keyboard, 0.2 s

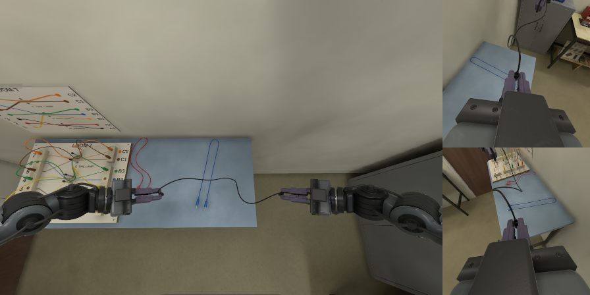R 200 589 72, -85 50 16, 18 0 98, 10. L -202 589 72, 85 50 15, 18 0 -98, 10. Base. Head 0 69. Camera 861, 0 93 36, 100 0 0

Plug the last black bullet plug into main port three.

R> x10 L> x10 B 0 3 0.0
